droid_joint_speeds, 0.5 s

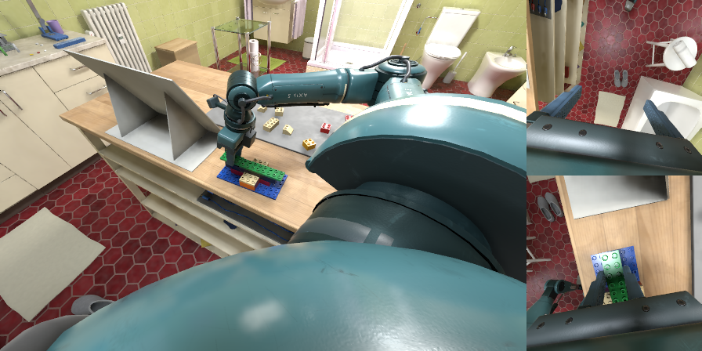R joints 67 73 -73 119 -104 78 29, 420 -310 62, 21 6 -98, 29 -96 0, 31. L joints 113 16 -98 31 -77 108 -150, 611 239 317, 0 0 -100, -25 97 0, 110. Torso joints 398. Base. Head -48 49. Camera 81 -57 462, 44 -48 -76, -74 -67 0

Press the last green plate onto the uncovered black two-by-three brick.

[-0.05, -0.02, -0.03, -0.04, -0.03, -0.03, 0.00, 1.00, 0.00, -0.02, 0.00, -0.04, 0.00, 0.00, -0.02, 0.00, -0.001, 0.000, 0.000, 0.000, 0.00, 0.00]
